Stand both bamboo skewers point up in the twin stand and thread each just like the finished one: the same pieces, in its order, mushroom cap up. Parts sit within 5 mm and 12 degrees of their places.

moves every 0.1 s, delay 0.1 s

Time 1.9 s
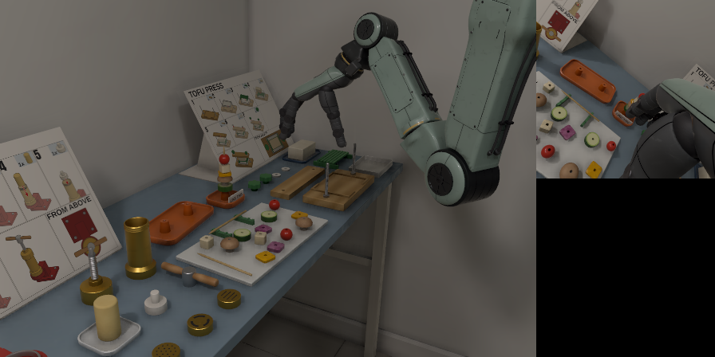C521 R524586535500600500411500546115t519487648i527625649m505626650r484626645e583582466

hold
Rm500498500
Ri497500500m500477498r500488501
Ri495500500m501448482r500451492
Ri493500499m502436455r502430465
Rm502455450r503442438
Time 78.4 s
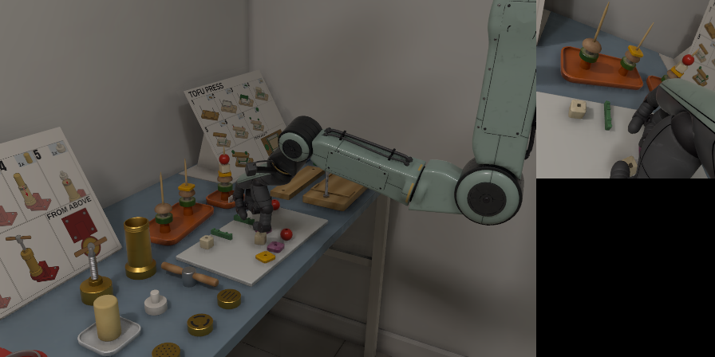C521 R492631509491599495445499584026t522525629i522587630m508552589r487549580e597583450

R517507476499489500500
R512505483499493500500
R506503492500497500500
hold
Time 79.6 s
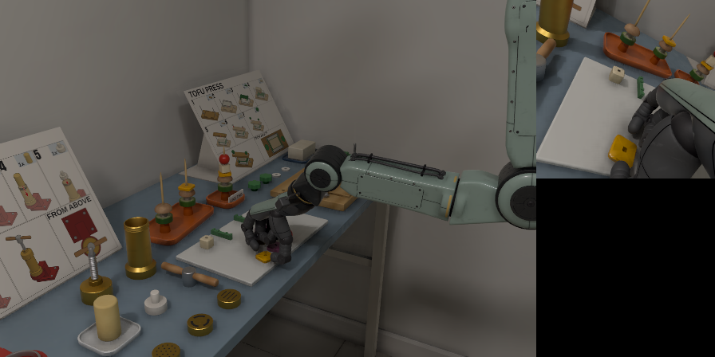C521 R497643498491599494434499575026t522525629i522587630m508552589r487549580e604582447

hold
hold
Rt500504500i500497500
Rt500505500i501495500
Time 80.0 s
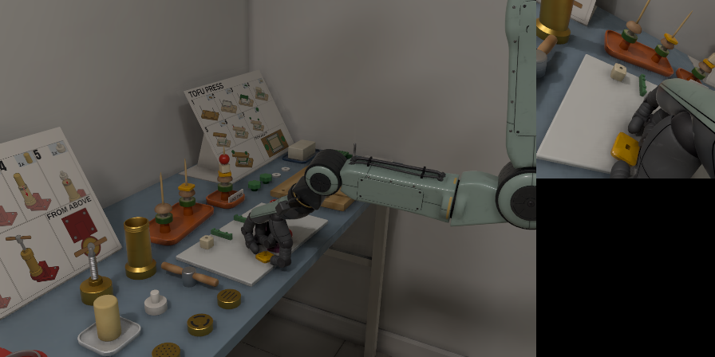C521 R497643498491599494434499575023t522527629i522586630m508552589r487549580e604582447

R500500500
Rt500503500i501495500
Ri500495500
Rt500502500i500495500
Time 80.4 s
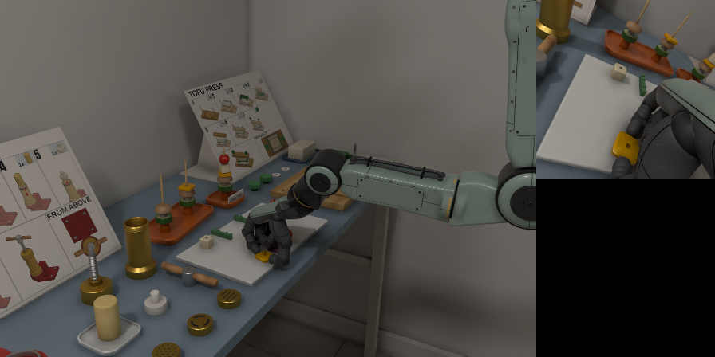C521 R497643498491599494434499575017t522530629i523581630m508552589r487549580e604582447

Rt500498500i500499500
Rt500501499i500498499m500500498r500500498
Rm500500496r500500496
Rt501504499i501497499
Rm500500496r500500496
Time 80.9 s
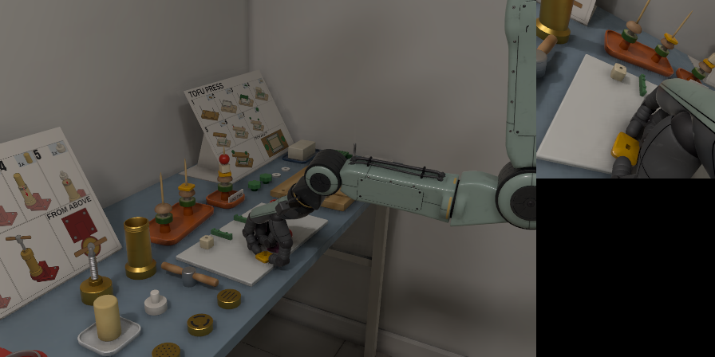C521 R497643498491599494434499575016t522531628i523579630m508552586r487549577e604582447

Rt500503499i500496499m500500496r500500497
Ri500496499m500500496r500500497
Rm500500496r500500497
Rm500500497r500501497
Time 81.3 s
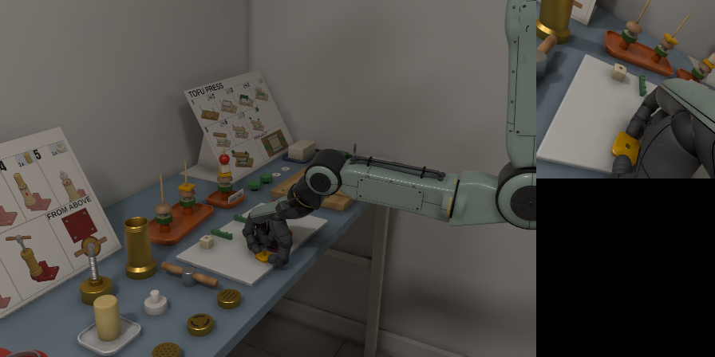C521 R497643498491599494434499575015t523532628i523580631m508553580r487549572e604582447

R500496500500499500500
R500489500m500501498r500501498
R498482502500499500500
R493477505500498500500
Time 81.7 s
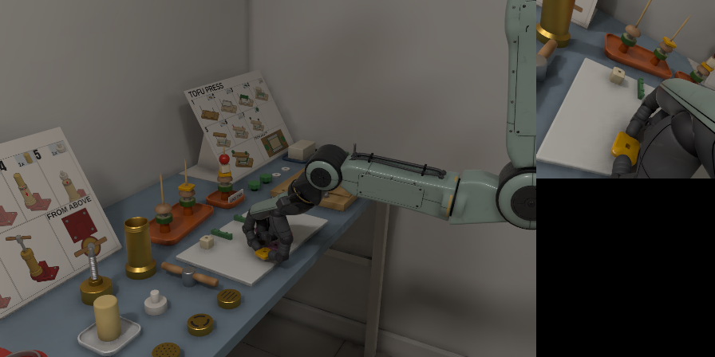C521 R497637499491599494433499574015t523532628i523580631m508553578r487550570e604582447

R484473511500496500500
R474471519500494500500
R467471524500493499500
R463473527500493499500
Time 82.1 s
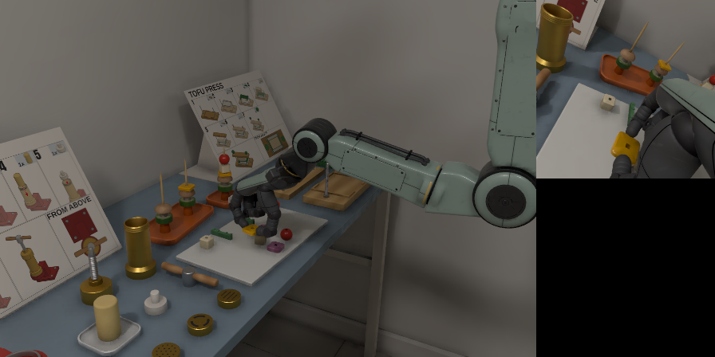C521 R485625507492599493426499567015t523532628i523580631m508554578r487550570e591584452

R461474528500493500500
R461474529500493500500
R461474529500494501500
R461476529500494501500
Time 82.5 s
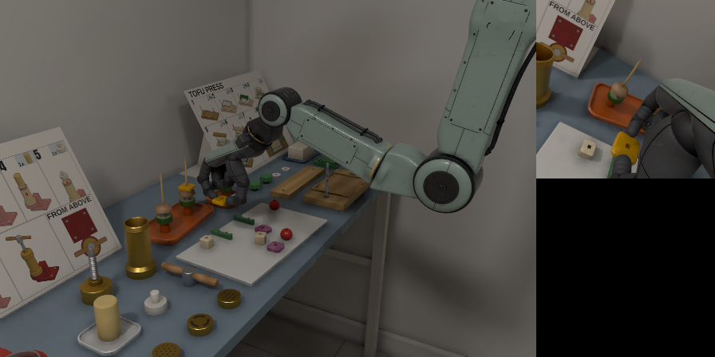C521 R469615519493599492420499560015t523532628i523580631m508554578r487550570e571581465

R460478529500493500500
R459479528500493500500
R461483525500494501500
R466488521500494501500
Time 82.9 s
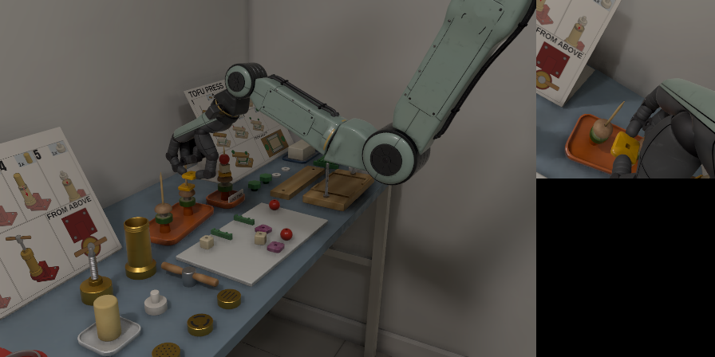C521 R450606532494599491414500550015t523532628i523580631m508554578r487550570e552573478

R472492516501495501500
R476494513501497501500
R483497508500498501500
R493499503
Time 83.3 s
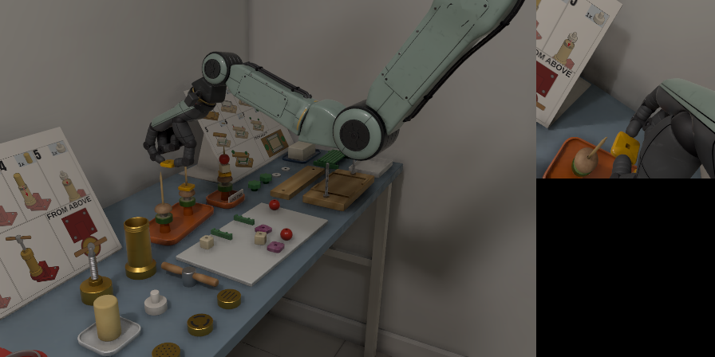C521 R441603537495599490411500546015t523532628i523580631m508554578r487550570e542566486

Rt499502500i501495498r500501499
hold
hold
R498502492
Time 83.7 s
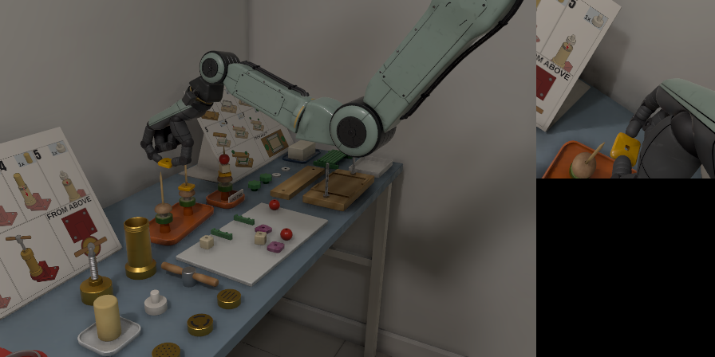C521 R441603537494599491411499546015t522531629i523578630m508554578r487551569e542566485

R495503485
R495502484
R496501487
R498502494
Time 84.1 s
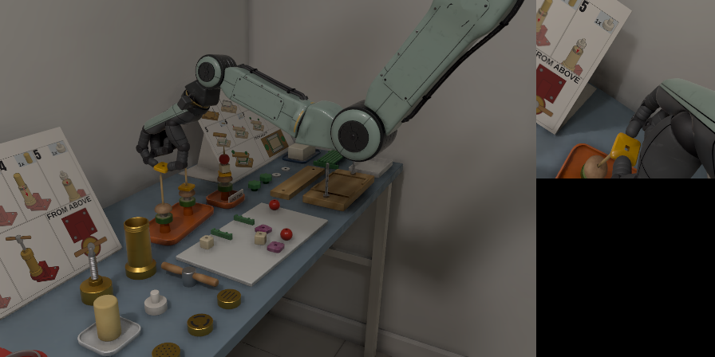C521 R439605530494599491411499546015t522531629i523578630m508554578r487551569e543567482

R499503500
R499504502
R498503502
R499503501
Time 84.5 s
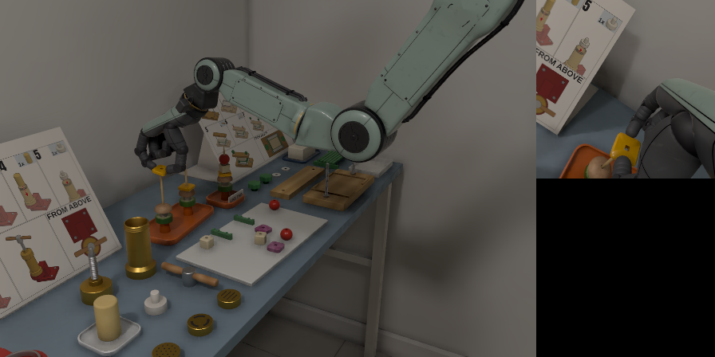C521 R438606531494599491411499546015t522531630i523578630m508554578r487551569e542567482

R499504501
R500507500
R501510500
R501514499
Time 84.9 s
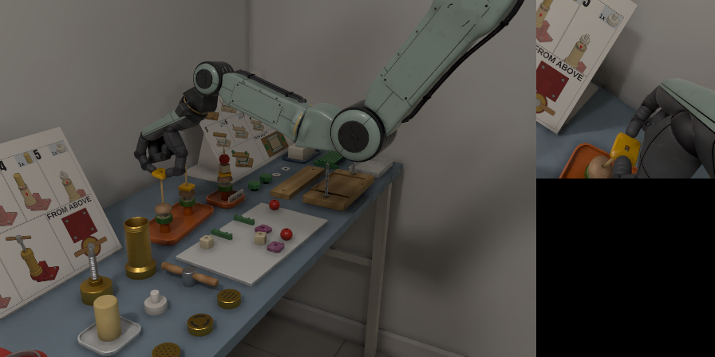C521 R438610531494599491411499546015t522531630i523578630m508554578r487551569e543567482

R500517499
R500522499
R500527500
R500524500
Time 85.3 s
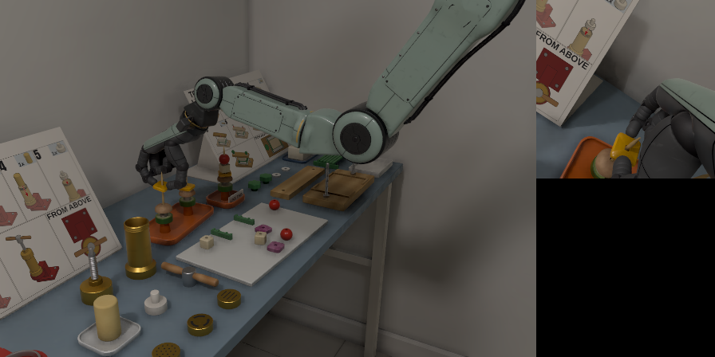C521 R438620531494599490411499546015t522531630i523578630m508554578r487551569e543568482

R500519500t501503498
R500514500
R501510500
R500505500
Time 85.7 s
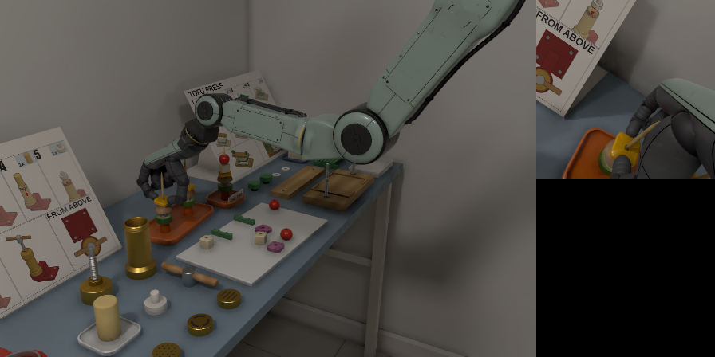C521 R438626531494599491411499546015t523532629i523578630m508554578r487551569e544568482

R500502500
hold
hold
hold
Rt500502500i500499502
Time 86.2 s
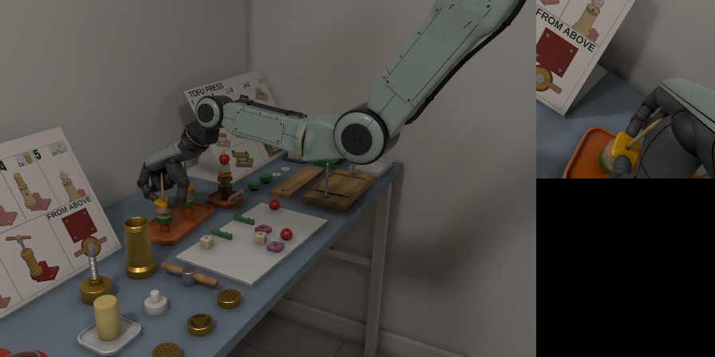C521 R438626531494599491411499546015t523532629i523578630m508554578r487551569e544568482

Rt501496508i498508512m500500502r500500501
Rt498481518i496526520m500499506r500499504
Rt497468519i496537515m500498509r500498507
Rt500463509i499532505m500499509r500497508
